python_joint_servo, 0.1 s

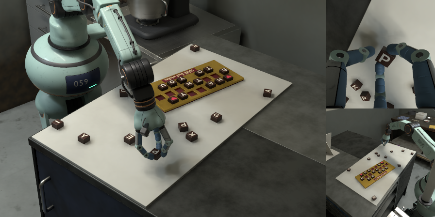R joints 7 57 51 11 54 145, 739 -59 987, 27 11 -95, -88 -36 -30, 27, tips 0 -19 145, 20 9 146, -20 10 146. Torso joints 322. Base. Camera 1744 -713 1962, -69 46 -56, 54 84 3
arm.servo_j([0.130, 0.995, 0.887, 0.196, 0.938, 2.528])
arm.gripper.move(0.027)
arm.move_thumb(0.000, -0.019, 0.145)
arm.move_index(0.020, 0.009, 0.146)
arm.move_middle(-0.020, 0.010, 0.146)
torso.move(0.322)
base.move(0.000, 0.000, 0.000)

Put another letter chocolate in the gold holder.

arm.servo_j([0.084, 0.887, 1.056, 0.203, 0.913, 2.421])
arm.gripper.move(0.012)
arm.move_thumb(0.000, -0.020, 0.145)
arm.move_index(0.015, 0.008, 0.144)
arm.move_middle(-0.015, 0.009, 0.144)
